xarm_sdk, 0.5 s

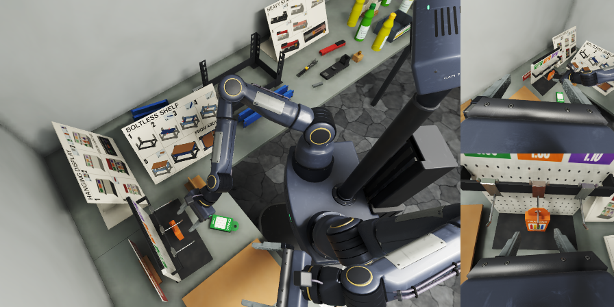R 566 39 135, 62 31 -72, 54 -84 10, 69. L 357 279 478, 83 -25 -50, -29 -96 0, 110. Base. Camera 392 352 1149, -1 -50 -87, -100 8 -3
right.set_servo_cartesian([565.5, 38.7, 135.4, 171.7, -43.6, 38.5])
right.set_gripper_position(533)
left.set_servo_cartesian([356.9, 278.8, 477.6, -179.9, -59.9, -17.2])
left.set_gripper_position(850)
base.move(0.0, 0.0, 0.0)

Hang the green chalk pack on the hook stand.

right.set_servo_cartesian([505.0, 29.4, 104.1, 153.2, -25.9, 71.6])
right.set_gripper_position(523)
left.set_servo_cartesian([357.3, 278.7, 477.5, -179.8, -59.9, -17.3])
base.move(0.1, 0.0, 0.0)
